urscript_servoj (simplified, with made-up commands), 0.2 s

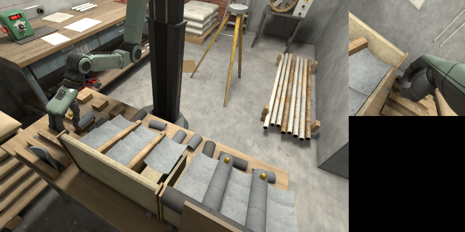R joints -9 19 94 -1 -67 3, 726 117 193, 16 3 -99, 98 11 16, 29, tips 19 32 149, 30 81 150, 8 80 150, -13 48 80. Torso joints 715. Base. Camera 905 739 788, -59 -37 -72, -56 83 3
servoj([-0.1567, 0.3326, 1.6467, -0.0252, -1.1690, 0.0521])
rq_move(190)
set_thumb([0.019, 0.032, 0.149])
set_index([0.030, 0.081, 0.150])
set_middle([0.008, 0.080, 0.150])
set_ring([-0.013, 0.048, 0.080])
set_torso([0.715])
set_base([0.000, 0.000, 0.0000])

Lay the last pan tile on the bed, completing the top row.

servoj([-0.1076, 0.4486, 1.4465, 0.0033, -1.1434, 0.0032])
set_thumb([0.019, 0.032, 0.148])
set_middle([0.008, 0.081, 0.150])
set_base([0.000, 0.000, -0.0002])
